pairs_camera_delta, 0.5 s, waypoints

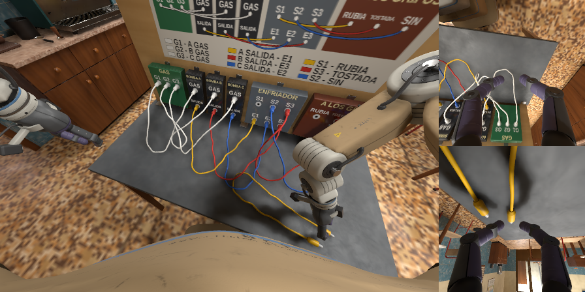R 342 258 463, 44 76 48, 61 -64 47, 26, tips 0 -22 146, 0 21 147. L -362 -11 408, 4 40 91, -99 -14 10, 27, tips 0 22 146, 0 -22 146. Base. Head 0 54. Camera 565, 0 -58 -81

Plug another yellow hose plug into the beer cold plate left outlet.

R: position x=+3 y=+16 z=+19 rotation rx=+0.1 ry=-0.4 rz=-0.6 grip=-1 thumb thumb_x=+0 thumb_y=+0 thumb_z=+0 index index_x=+0 index_y=+0 index_z=+0 | L: position x=+0 y=+0 z=+0 rotation rx=+0.0 ry=-0.1 rz=+0.0 grip=+1 thumb thumb_x=+0 thumb_y=+0 thumb_z=+0 index index_x=+0 index_y=+0 index_z=+0 | base forward=+0 left=+0 turn_left=+0.0 | head pan=-0.1 tilt=-0.1
